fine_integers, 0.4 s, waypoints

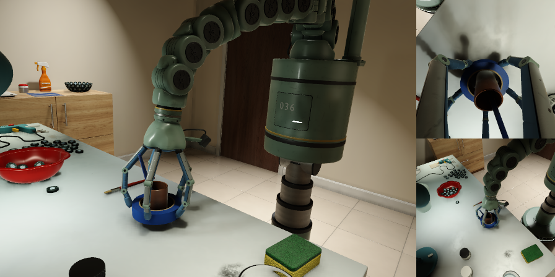R 667 -60 37, 12 -1 -99, 99 -9 12, 104, tips 0 -60 191, 54 -18 191, 33 45 191, -35 48 191, -56 -18 192. Camera 1060 409 360, -74 -62 -25, -65 76 5
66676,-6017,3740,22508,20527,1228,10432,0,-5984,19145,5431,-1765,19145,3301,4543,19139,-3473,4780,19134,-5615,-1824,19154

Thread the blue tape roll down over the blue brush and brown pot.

66713,-5973,2074,22441,20561,1332,8840,0,-4092,18955,2231,-1365,18645,1800,2142,18738,-2072,2079,18733,-2314,-1224,18654
